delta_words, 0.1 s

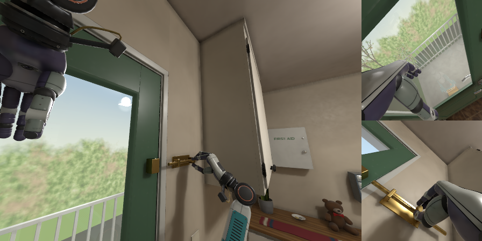R 65 73 588, -79 0 61, 0 -100 1, 12, tips 17 32 122, 22 59 122, 4 60 122, -12 55 120, -28 57 107. L -231 -21 187, 0 100 0, 79 0 -62, 93, tips 15 10 122, 21 -103 119, 4 -105 123, -13 -106 119, -28 -102 98. Camera 1674, 0 -20 98, 100 0 0

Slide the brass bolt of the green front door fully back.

R right 8 near 6 tipaway 0 open 6t500496500i500504501m500505500r500506500l500506500 L right 0
